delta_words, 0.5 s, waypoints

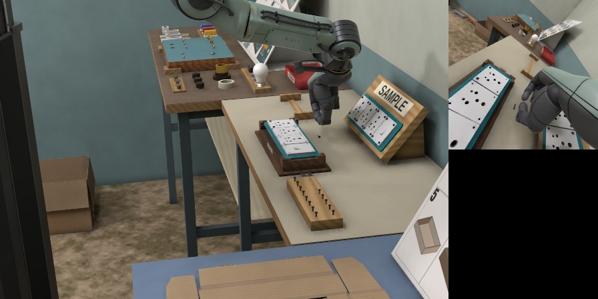R 209 584 1686, 0 100 0, -11 0 99, 0, tips 22 43 129, 24 69 131, 8 52 89, -14 49 79. Base. Camera 619, -2 36 93, 100 4 0

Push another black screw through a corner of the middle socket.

R left 6 down 18 near 1 cw 6t500500500i500500500m500500500r500500499 B500500500
